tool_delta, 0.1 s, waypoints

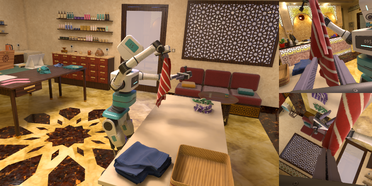R 253 213 1786, 43 40 81, -89 34 30, 2. L 370 440 1943, -71 3 -70, -70 0 71, 44. Base. Camera 857, 1 30 95, 100 -5 0

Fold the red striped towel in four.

R501500500499500500501 L503495527493500500491 B500500500
